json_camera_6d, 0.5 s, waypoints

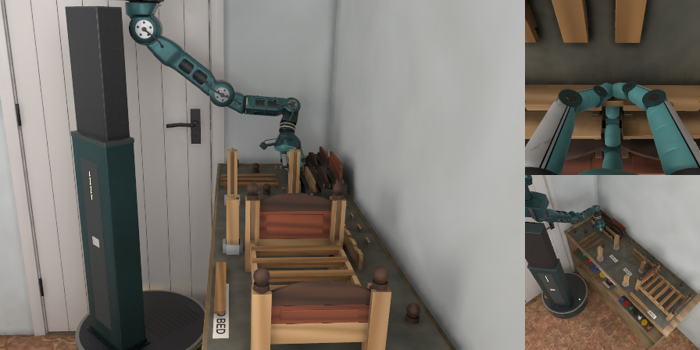R 110 -11 1845, 15 94 31, 44 -34 83, 5, tips 0 -6 152, 6 4 152, -16 9 152. Base. Camera 580, 2 -95 -30
{"arm": {"position": [0.110, -0.011, 1.845], "rotation": [-0.888, -0.010, 0.460, 0.435, -0.344, 0.832], "gripper": 0.005, "thumb": [0.000, -0.006, 0.152], "index": [0.006, 0.004, 0.152], "middle": [-0.016, 0.009, 0.152]}, "base": [0.000, 0.000, 0.000]}

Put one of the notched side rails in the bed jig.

{"arm": {"position": [0.120, -0.079, 1.790], "rotation": [-0.889, -0.016, 0.459, 0.436, -0.340, 0.833], "gripper": 0.000, "thumb": [0.000, 0.007, 0.145], "index": [-0.009, -0.005, 0.141], "middle": [0.000, 0.000, 0.143]}, "base": [0.000, 0.000, 0.000]}
